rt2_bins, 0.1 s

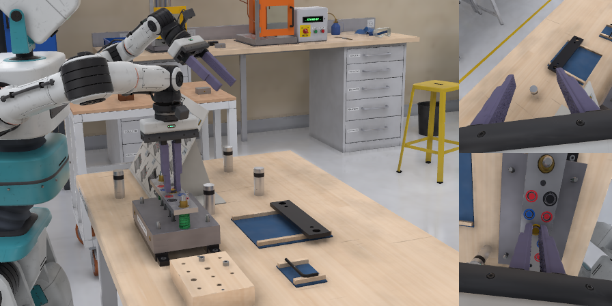R 426 -131 132, 0 0 -100, -95 -31 0, 12. L 555 192 322, 67 -37 -64, -48 -88 0, 72. Base. Camera 557 -1681 636, 0 96 -27, 100 -1 -3

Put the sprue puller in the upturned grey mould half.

0 128 128 128 128 128 128 200 128 128 128 128 128 128 112 128 128 128
